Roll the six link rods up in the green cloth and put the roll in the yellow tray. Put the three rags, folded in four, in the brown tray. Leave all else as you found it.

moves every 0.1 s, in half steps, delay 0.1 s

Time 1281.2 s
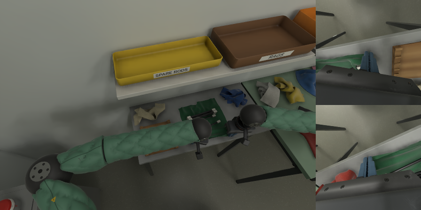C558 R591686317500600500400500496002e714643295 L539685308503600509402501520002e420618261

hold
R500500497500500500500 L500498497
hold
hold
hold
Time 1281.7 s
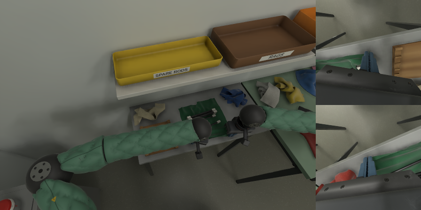C558 R591686317500600501400500495002e714643295 L539685308503600509402501520002e420618261

L497498497
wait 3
R500500497500500500510
R500502497500500500517
hold
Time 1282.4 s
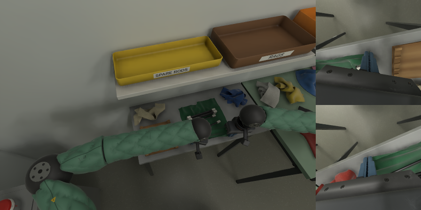C558 R591686317500600501400500495002e714643295 L539685308503600509402501520002e419618261

hold
hold
R498496499500500500507
hold
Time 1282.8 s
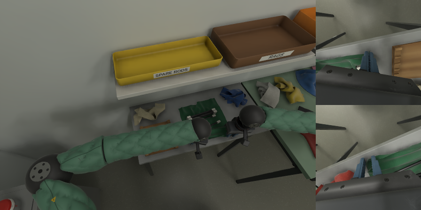C558 R591686317500600501400500495026e714643295 L539685308503600509402501520002e419618261

R498494499
R498488499500502500500
R498482499500504500504
R497476500500506500500
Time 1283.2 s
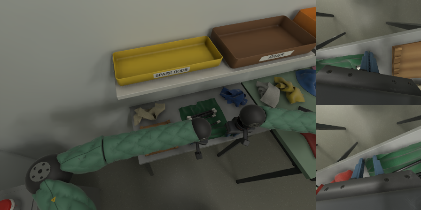C558 R591685317500600500400500496030e714643295 L539685308503600509402501520002e419618261

R496472502500508500500
R493472502500510500500
R493476502500512500504
R492484506500514500500
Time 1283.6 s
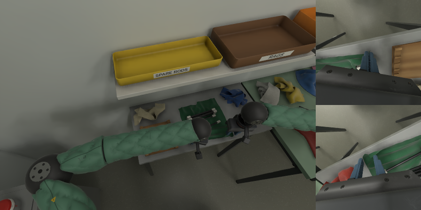C558 R590680318500600500400500502034e713641296 L539685308503600509402501520002e419618261

R491488508500514500500e485492511
R487490509500518500500e484496513
R482490511501522498504
R478492513500524500500
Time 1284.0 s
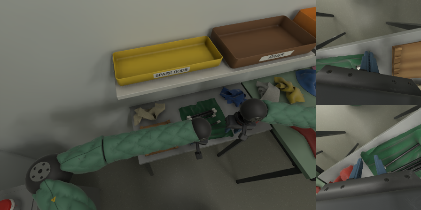C558 R588678320500600500401500514038e710640298 L539685308503600509402501520002e420618261

R476492516500528500500
R473492519500532500500
R472492520500532500504 L500496497
R469492523500534500500
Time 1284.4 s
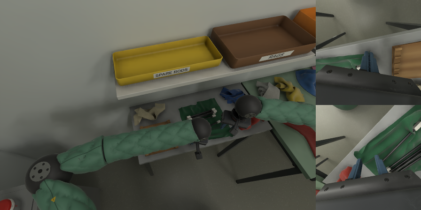C558 R583677324500600500406500534042e705640302 L539685308503600509402501520002e420618261

R468492522503536500500
R466492524503536500500
R465492525500538500504
R465494525500538500500
